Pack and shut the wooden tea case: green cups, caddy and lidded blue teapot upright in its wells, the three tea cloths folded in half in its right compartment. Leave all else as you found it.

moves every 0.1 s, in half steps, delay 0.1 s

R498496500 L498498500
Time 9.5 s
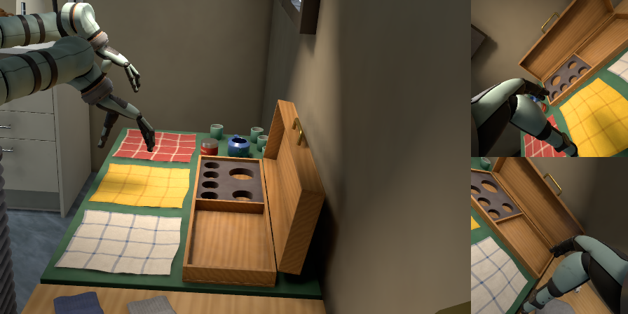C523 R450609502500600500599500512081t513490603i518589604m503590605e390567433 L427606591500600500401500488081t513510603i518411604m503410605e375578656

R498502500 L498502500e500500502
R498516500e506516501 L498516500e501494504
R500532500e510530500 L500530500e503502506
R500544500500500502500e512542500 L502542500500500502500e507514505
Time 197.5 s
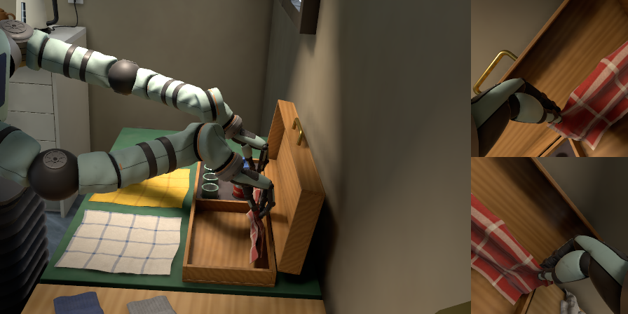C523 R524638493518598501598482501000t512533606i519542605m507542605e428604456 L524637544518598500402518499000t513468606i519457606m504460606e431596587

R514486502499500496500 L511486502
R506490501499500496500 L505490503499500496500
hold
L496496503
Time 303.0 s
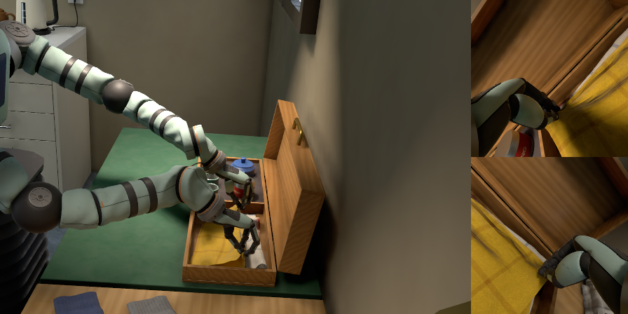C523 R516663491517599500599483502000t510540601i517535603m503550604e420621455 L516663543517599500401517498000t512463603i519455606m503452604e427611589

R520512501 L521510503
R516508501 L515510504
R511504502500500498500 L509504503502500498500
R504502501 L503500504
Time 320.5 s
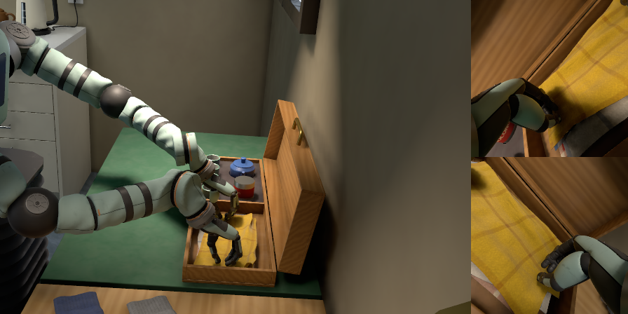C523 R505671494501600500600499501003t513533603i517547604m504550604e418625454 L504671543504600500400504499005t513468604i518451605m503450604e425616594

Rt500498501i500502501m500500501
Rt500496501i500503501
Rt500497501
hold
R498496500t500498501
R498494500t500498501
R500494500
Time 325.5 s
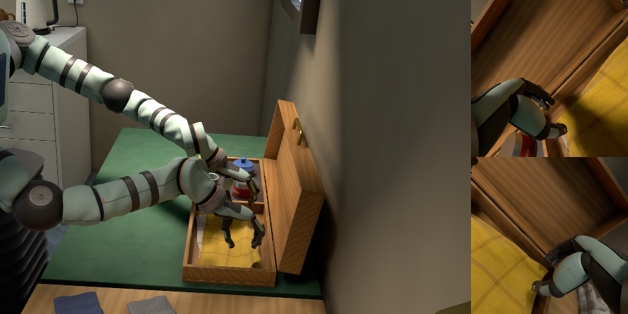C523 R516658492517599500599483501036t513515604i518563605m504563605e421620455 L515661542517599500401517499036t513485605i518436605m503436605e427610590

R514502500 L510506500
R516502499 L510510500500498498500
R516506499500498498500 L509512503
R514510500 L506512501
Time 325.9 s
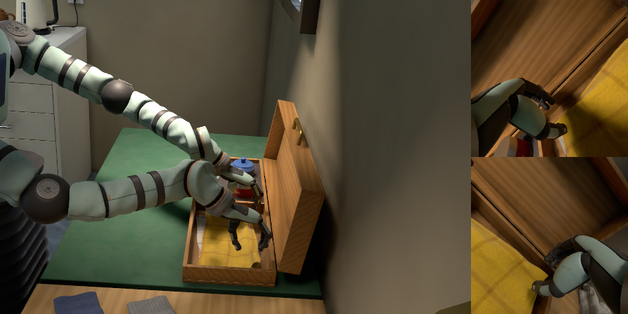C523 R520659492517598500598483501036t513515604i518563605m504563605e423618458 L518663542518598500402518499036t513485605i518436605m503436605e427610585

R508514499 L502514502
R502516500 L498514502
R498516502 L496514503
R496514503 L494512501
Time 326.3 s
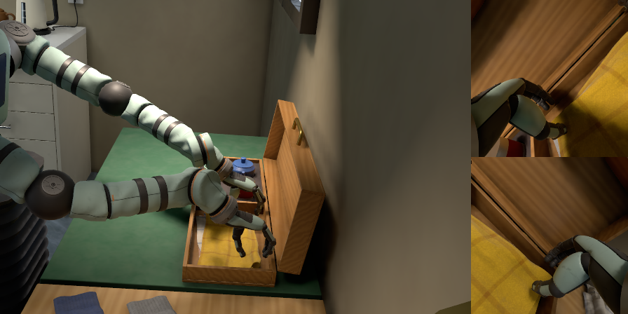C523 R522664492518598500598482502036t513515604i518563605m504563605e423618460 L519668542518598500402518498036t513485605i518436605m503436605e426610581

R496508501 L494506501
R496502501 L496502503
R496500501
hold
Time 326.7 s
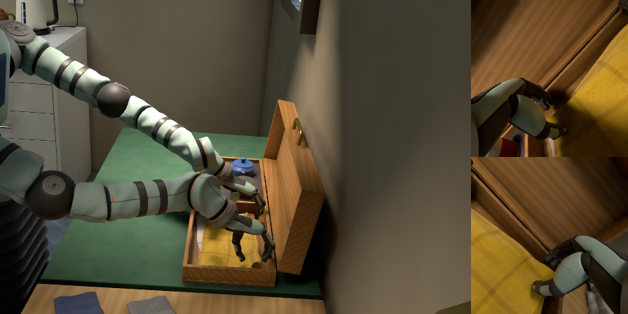C523 R522666492518598500598482502036t513515604i518563605m504563605e423619461 L519669542518598500402518499036t513485605i518436605m503436605e426610579

hold
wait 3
L490496504
hold
hold
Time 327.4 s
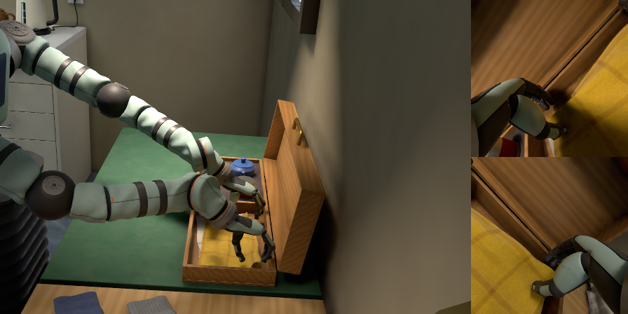C523 R522666492518598500598482502036t513515604i518563605m504563605e423619461 L519669542518598500402518498036t513485605i518436605m503436605e426611580

L494494503
hold
Rt500502500i500498500m500498500 Lt500496499i500502500m500502500
Rt500505500i500495500m500495500 Lt500493499i500504500m500504500
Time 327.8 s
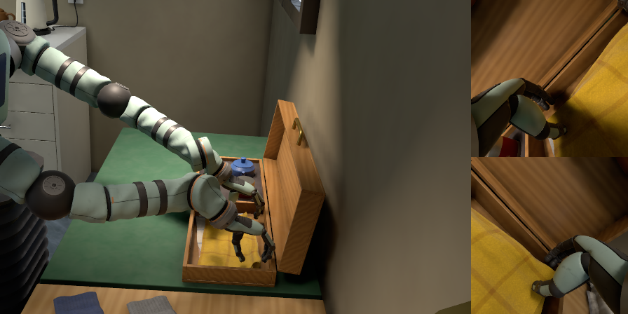C523 R522666492518598500598482502036t513515604i518563605m504563605e423619461 L519669542518598500402518498035t513484605i518437605m503437605e426611580

Lt500494500i500504500m500504500
Rt500505500i500495500m500495500 Li500504500m500504500
Rt500504500i500495500m500495500 Lt500497500i500504500m500504500
Rt500504500i500495500m500495500 Lt500497500i500504500m500504500
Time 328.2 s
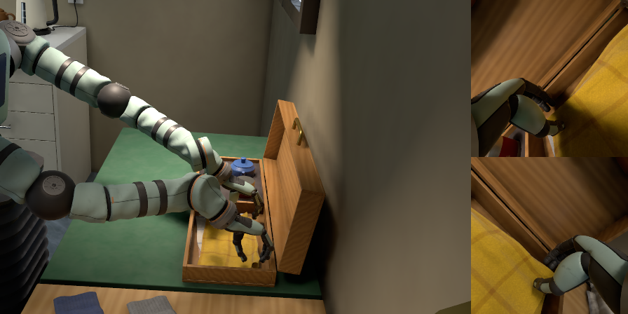C523 R522666492518598500598482502024t513521605i518557605m504557605e423619461 L519669543518598500402518498024t513478604i518442605m503441605e426611580

Rt500504500i500495500m500495500 Lt500496500i500504500m500504500
Rt500504500i500495500m500495500 Li500504500m500504500
Rt500504500i500495500m500495500 Lt500497500i500504500m500504500
Rt500505500i500495500m500495500 Lt500496500i500504500m500504500
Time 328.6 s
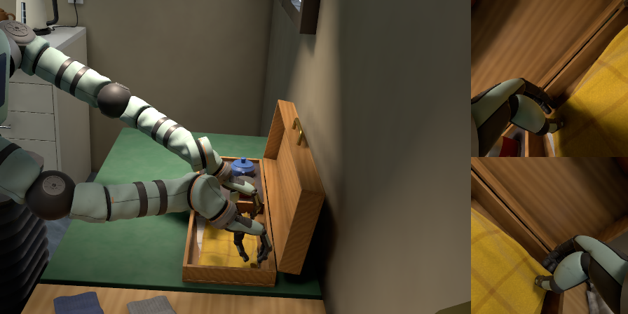C523 R522666492518598500598482502014t513525605i518551605m504551605e423619461 L519669543518598500402518498016t513475604i518446605m503446605e426611580

Rt500505500i500495500m500495500 Lt500496500i500504500m500504500
Rt500505500i500495500m500495500 Lt500496500i500504500m500504500
Rt500505500i500494500m500495500 Lt500496500i500504500m500504500
Rt500505500i500494500m500494500 Lt500496500i500504500m500505500
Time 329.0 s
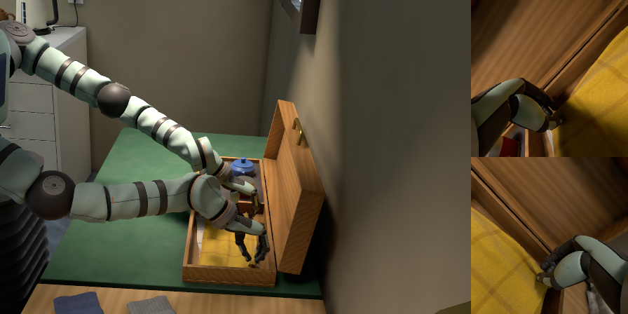C523 R522666492518598500598482502003t513530605i518546606m504545606e423619461 L519669543518598500402518498007t513470604i518451605m503451605e426611580

Rt500505500i500494499m500494500 Lt500496500i500505500m500505500
Rt500505500i500494498m500494500 Lt500496500i500505500m500505500
Rt500506500 Lt500496500i500505500m500505500
Rt500507499 Lt499495500i500506499m500505500
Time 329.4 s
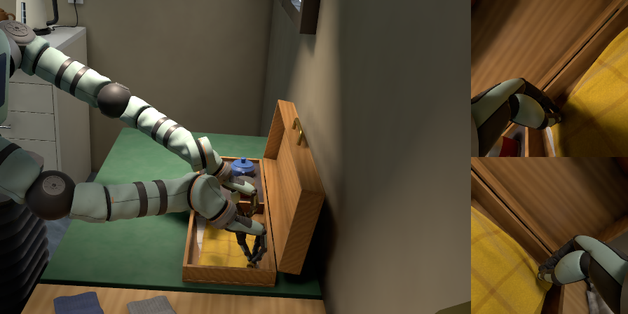C523 R522666492518598500598482502000t512532606i518540605m504539606e423619461 L519669543518598500402518498000t513468605i518455606m503456606e426611580

Rt500509499m500498499 Lt500493500i500506499m500506500
Rt501513496i499494498m500496498 Li500504499m500502499
Rt502519493i498489495m500494496 Lt501488496i499507498m500504498
Rt503523491i498488494m500493496 Lt502480493i498512495m501508496
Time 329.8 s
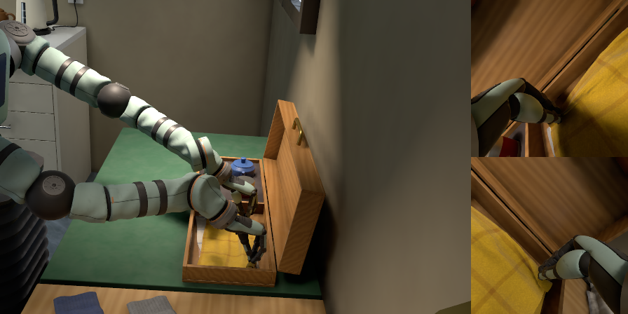C523 R522666492518598500598482502000t512535606i518540605m503539606e423619461 L519669542518598500402518498000t513466606i518458605m503457606e426611580

Rt503521492 Lt502477492i498514494m501510496
hold
Rt503517493 Lt502479492
Lm501509495
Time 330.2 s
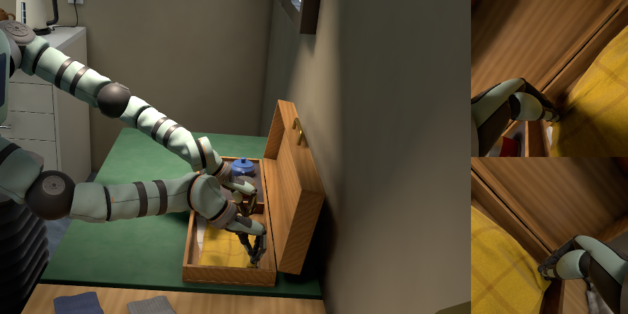C523 R522666492518598500598482502000t511540604i519539604m502538605e423619461 L519669542518598500402518498000t512464605i518460605m503459607e426611580

L496496503t503478492
L496498503t503479492
R498498500
hold
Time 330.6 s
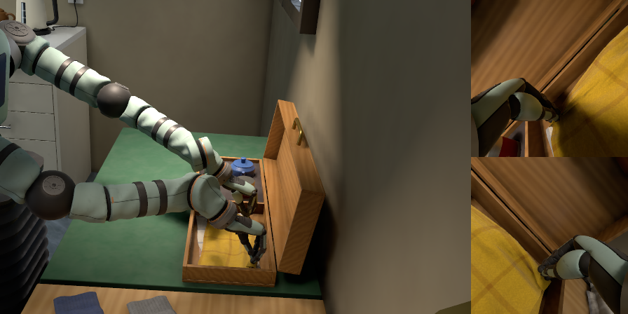C523 R522666492518598500598482502000t511540604i519539604m502538605e423619461 L519669543518598500402518498000t511463605i518460605m502460606e426610580

L496498503
hold
hold
hold
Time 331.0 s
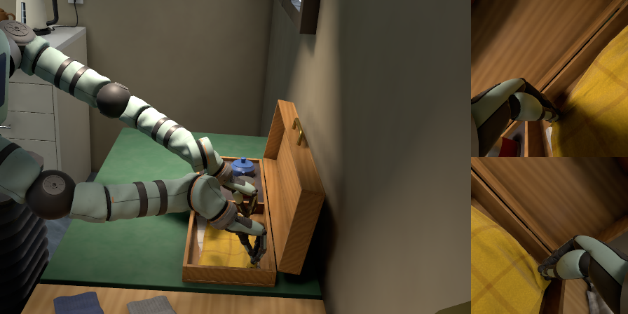C523 R522666492518598500598482502000t511540604i519539604m502538605e423619461 L519669543518598500402518499000t511463605i518460605m502460606e426610579

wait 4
Rt503514495i498491496m502496498 L494496501
R494494501t502500499i499502500m501506500 L494494501
R494494501500500498500t501483501i499516502m500519502 L494492503
R494492501501500496500t501479501i498522502m499521501 L492492503
R492492501501502496500t501481500i499518500m500516500 L492490503
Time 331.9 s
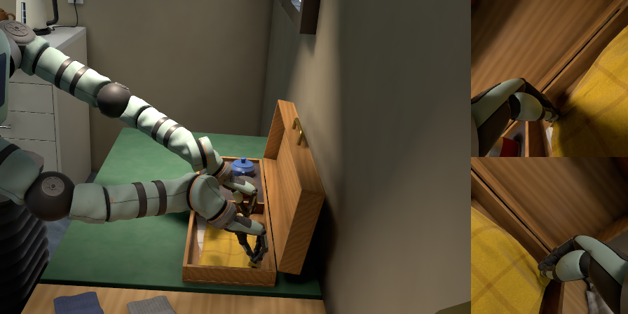C523 R521665492519598501598481501009t512530605i519550606m503552607e423619460 L519669542518598500402518498000t510461605i518460605m503463605e426610580

R490492502499502496500t500486499i498512499m501511498 L492488503
R492492501499500496500 L492488501m501504498
R492492501499500496500i499503500 L492488501
R492494501499500496500 L494488501
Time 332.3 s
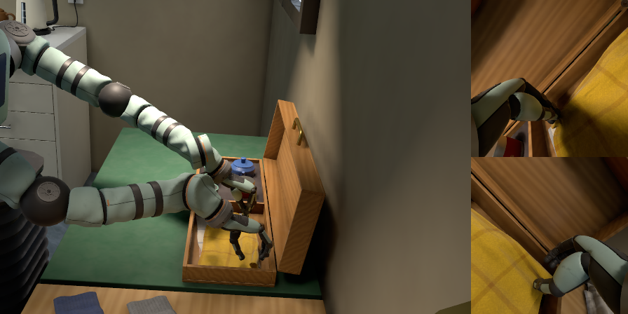C523 R520664492522598500598478501033t513517604i518562605m504562605e421621458 L518667543518598500402518498000t511461605i518460605m503464605e426611583

R492494501501500496500 L494490501
L494492503
R496494501 L494494503
hold
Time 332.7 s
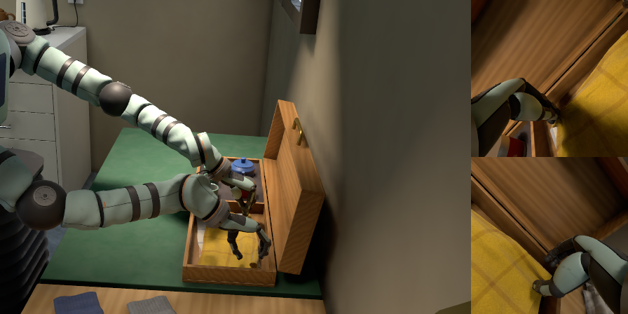C523 R520664492524597501597476501034t513516604i518563606m504563605e420622457 L518666543518598500402518498000t511461605i518460605m503464605e427611584

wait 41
Lt503485494i499510495m501502498
Lt502499499i500498500m500492501
Lt502515500i501485501m500482501
Lt502519500i500483501m500478501
Lt501519501i499484500
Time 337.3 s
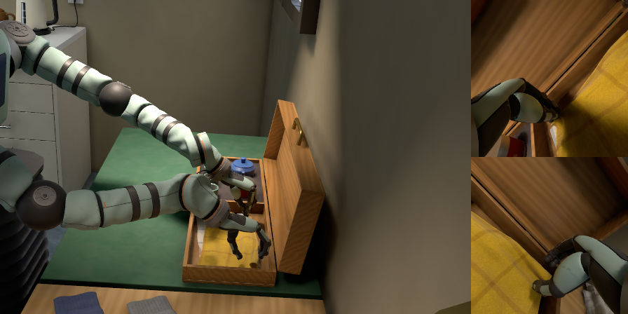C523 R520664492524597501597476501034t513516604i518563606m504563605e420622457 L518666542518598500402518498000t512465605i519453606m503454605e427611584

Lt500512500m501490500
hold
hold
hold
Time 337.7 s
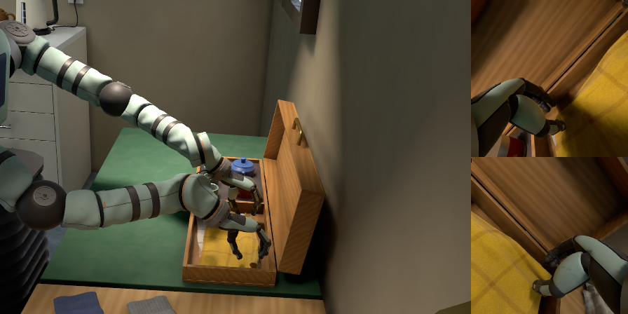C523 R520664492524597501597476501034t513516604i518563606m504563605e420622457 L518666543518598500402518498028t513481605i518440606m503440605e427611584

hold
Lt500501500
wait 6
R496498501 L496496501500500502500
R496500501 L494498499501500504500
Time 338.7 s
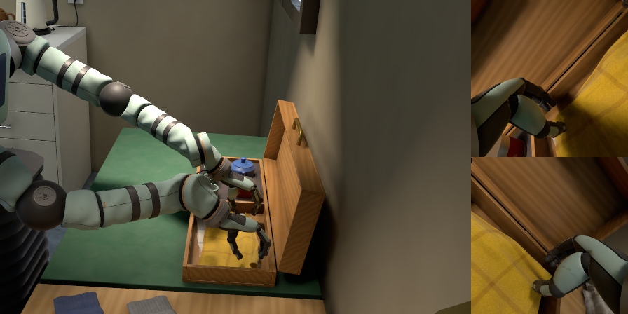C523 R520664492524597501597476501034t513516604i518563606m504563605e420622457 L518666542517599500401517499030t513482605i518440606m504440605e427611583

R498502502498500500500 L494500499501500506500
R498506502498500502500 L494502501
R498506500 L494504501500500502500
R496504501500498502500 L494506501
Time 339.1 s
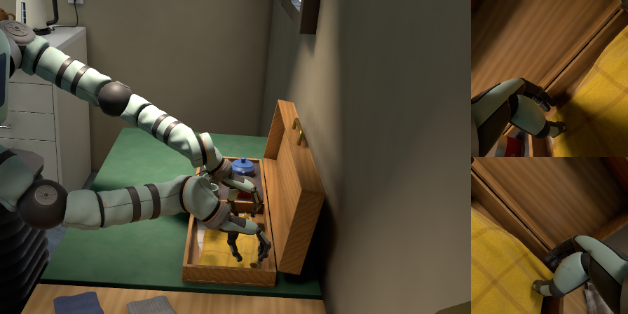C523 R520666492523597500597477501034t513516604i518563606m504563605e420622458 L517668542514599501401514499030t513482605i518440606m504440605e426610581

R496504501498498502500 L496506503
R498504500498500502500 L496504503
R498500502 L494500501
R496498503
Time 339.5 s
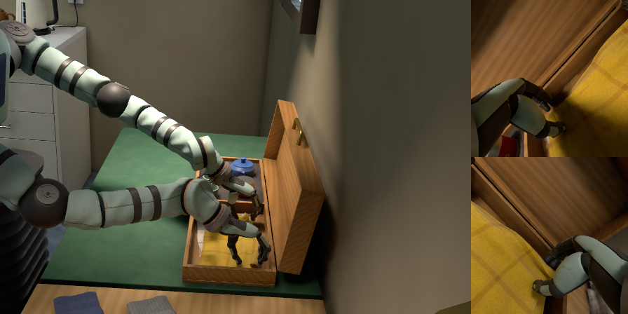C523 R520668492521598500598479501034t513516604i518563606m504563605e421622459 L518670542514599501401514499030t513482605i518440606m504440605e426610579

hold
L494496503
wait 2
R498496502500500502500
R500494502501500504500
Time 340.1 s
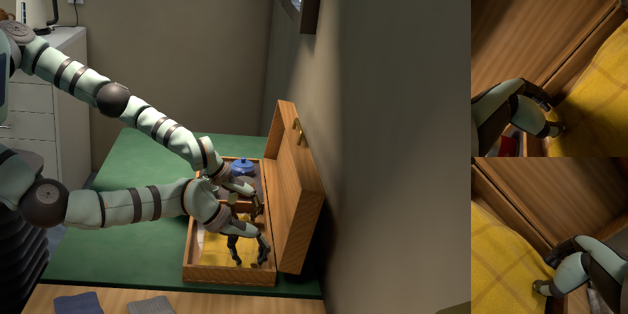C523 R520668492520598500598480501034t513516604i518563606m504563605e421622459 L518670542514599501401514499030t513482605i518440606m504440605e426610579

R502494500501500506500
R502494500500500510500
R504494501500500514500 Lt500500499
R504496501501500516500
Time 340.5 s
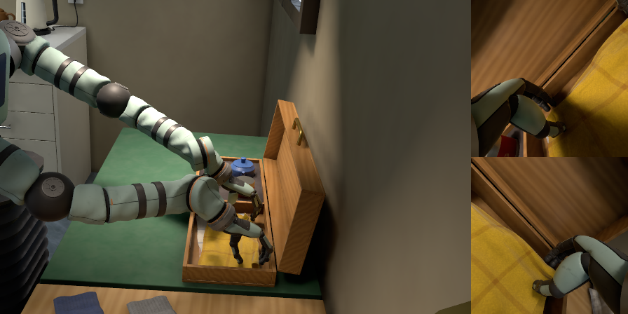C523 R521668492513599500599487501034t513516604i518563606m504563605e424618463 L518670542514599501401514499030t513482605i518440606m504440605e426610579

R500498502500500512500
R496500501499500508500
Lt500500501
R496498501500500502500m500500501
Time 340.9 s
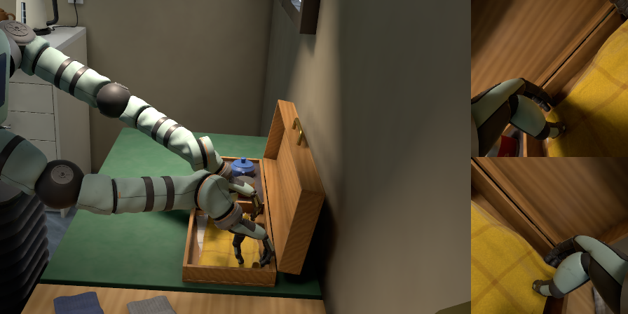C523 R521668492506600500600494501034t513516604i518563606m504563605e426615466 L517670542514599501401514499030t513482604i518440606m504440605e426610579

hold
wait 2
Rt500502501i500497500m500497500 Lt500496500i500505500m500503500
Rt500504501i500494500m500494500 Lt500494500i500507500m500505500
Lt500494500i500507500m500505500
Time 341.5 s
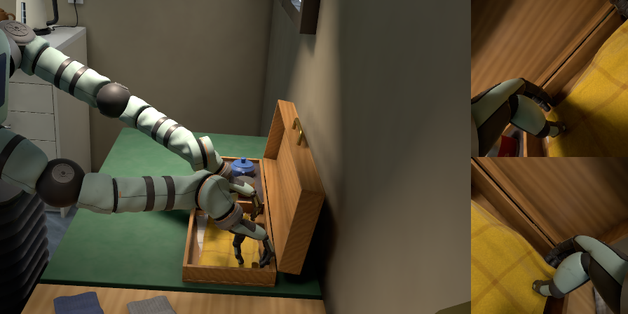C523 R521668492505600501600495501032t513517605i518561606m504561606e426615467 L518670542514599501401514499027t513480605i518442606m504441605e426610579

Rt500506500i500494500m500494500 Lt500494500i500508500m500505500
Rt500506500i500494500m500494500 Lt500494500i500507500m500505500
Rt500506500i500494500m500494500 Lt500495500i500508500m500505500
Rt500505500i500494500m500494500 Lt500494500i500508499m500505500
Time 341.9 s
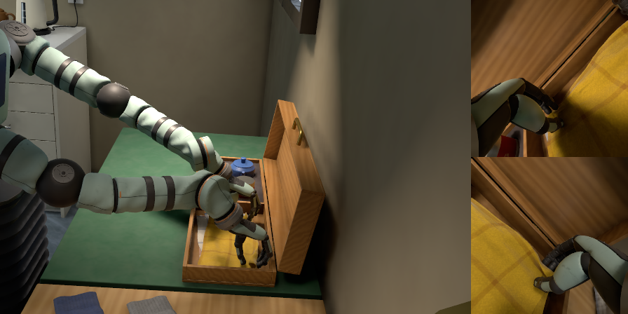C523 R521668492505600501600495501018t513523605i518554606m504554606e426615467 L518670542514599501401514499012t513473605i518451606m504447605e426610579

Rt500506500i500494500m500494500 Lt500494500i500508499m500505500
Rt500506500i500494500m500494500 Lt500494500i500507498m500505500
Rt500506499i500493499m500494499 Lt500494500i500505499m500506500
Rt500507499i500493499m500494499 Lt500493500i499504499m500506500
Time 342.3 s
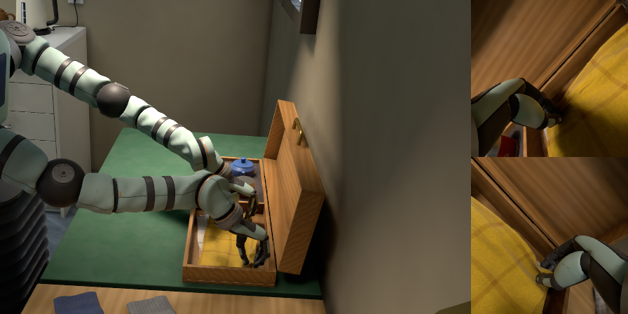C523 R521668492505600501600495501006t513529605i518548606m504547606e426615467 L518670542514599501401514499000t513468605i518459605m504453606e426610579

Rt500506499i500494499m500494499 Lt500492499m500506499
Ri500495499m500495500 Lm500506500
Rt500502500i500494499m500495500 Lt501491498m500502499
Rt500505499i499497499m500498499 Lt502485496i499506498m500503498
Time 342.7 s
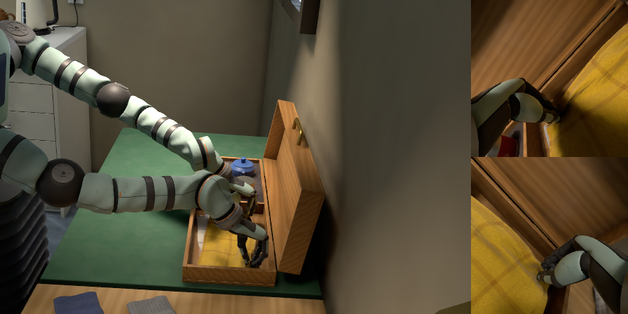C523 R521668492505600501600495501000t513530605i518544606m504542606e426615467 L518670542514599501401514499000t512466606i518459605m503457607e426610579

Rt501511497i499494498m500497498 Lt502481493i499509496m500505496
Rt501518494i498491496m500495496 Lt503479492i499510495m501506496
Rt502520493i499490496m500493497 Lt503480493
hold
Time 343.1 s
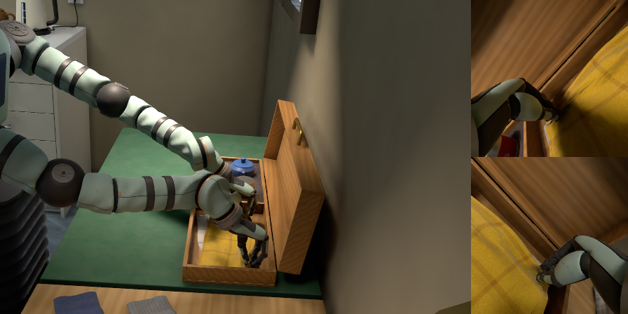C523 R521668492505600501600495501000t512530606i517542605m503542606e426615467 L518670542514599501401514499000t511462605i519461604m503455607e426610579

Li497508496
hold
Ri498490496 L496498503
R496498501t502520493
